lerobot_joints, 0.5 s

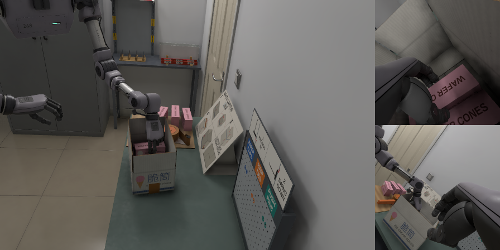R joints 33 14 90 81 -97 -57, 561 -153 1232, 5 49 -87, 10 86 50, 22, tips 15 28 125, 22 65 125, 5 66 125, -12 66 122, -32 67 109. L joints 24 1 63 14 -61 -29, 576 254 946, -12 7 -99, -90 40 14, 43, tips 15 -18 124, 23 -76 125, 5 -76 125, -12 -42 57, -27 -39 52. Torso joints 694. Base. Camera 1514 -385 1803, -62 57 -53, 64 77 8
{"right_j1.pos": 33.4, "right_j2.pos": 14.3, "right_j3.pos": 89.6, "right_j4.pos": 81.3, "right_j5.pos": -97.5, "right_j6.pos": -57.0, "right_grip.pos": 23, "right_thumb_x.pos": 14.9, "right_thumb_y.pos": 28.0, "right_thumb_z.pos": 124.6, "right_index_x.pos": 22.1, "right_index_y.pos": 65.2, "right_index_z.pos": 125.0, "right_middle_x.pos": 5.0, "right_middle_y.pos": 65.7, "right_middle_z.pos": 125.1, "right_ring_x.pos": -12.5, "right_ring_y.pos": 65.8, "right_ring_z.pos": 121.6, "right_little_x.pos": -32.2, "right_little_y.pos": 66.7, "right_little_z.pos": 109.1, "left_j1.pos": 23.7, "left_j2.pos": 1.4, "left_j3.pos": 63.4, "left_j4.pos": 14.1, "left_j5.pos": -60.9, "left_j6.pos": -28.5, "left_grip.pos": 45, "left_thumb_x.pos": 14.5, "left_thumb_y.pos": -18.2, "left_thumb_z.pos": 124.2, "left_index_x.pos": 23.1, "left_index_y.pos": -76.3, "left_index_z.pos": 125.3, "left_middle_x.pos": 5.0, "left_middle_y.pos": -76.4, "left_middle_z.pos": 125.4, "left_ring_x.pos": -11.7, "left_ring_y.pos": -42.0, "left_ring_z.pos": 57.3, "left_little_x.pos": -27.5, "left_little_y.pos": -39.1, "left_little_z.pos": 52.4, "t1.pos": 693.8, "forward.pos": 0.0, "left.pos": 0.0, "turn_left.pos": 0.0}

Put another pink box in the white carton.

{"right_j1.pos": 33.3, "right_j2.pos": 14.3, "right_j3.pos": 89.6, "right_j4.pos": 81.3, "right_j5.pos": -97.4, "right_j6.pos": -57.0, "right_grip.pos": 24, "right_thumb_x.pos": 14.8, "right_thumb_y.pos": 28.6, "right_thumb_z.pos": 124.7, "right_index_x.pos": 22.5, "right_index_y.pos": 65.3, "right_index_z.pos": 125.0, "right_middle_x.pos": 5.0, "right_middle_y.pos": 65.8, "right_middle_z.pos": 125.2, "right_ring_x.pos": -12.4, "right_ring_y.pos": 65.9, "right_ring_z.pos": 121.5, "right_little_x.pos": -32.0, "right_little_y.pos": 66.8, "right_little_z.pos": 109.1, "left_j1.pos": 26.0, "left_j2.pos": 0.9, "left_j3.pos": 59.6, "left_j4.pos": 13.6, "left_j5.pos": -59.5, "left_j6.pos": -28.6, "left_grip.pos": 30, "left_thumb_x.pos": 15.1, "left_thumb_y.pos": -24.4, "left_thumb_z.pos": 123.9, "left_index_x.pos": 23.3, "left_index_y.pos": -72.8, "left_index_z.pos": 124.9, "left_middle_x.pos": 5.0, "left_middle_y.pos": -73.1, "left_middle_z.pos": 125.0, "left_ring_x.pos": -11.5, "left_ring_y.pos": -41.3, "left_ring_z.pos": 58.1, "left_little_x.pos": -27.3, "left_little_y.pos": -39.2, "left_little_z.pos": 52.3, "t1.pos": 693.8, "forward.pos": 0.1, "left.pos": 0.0, "turn_left.pos": 0.0}
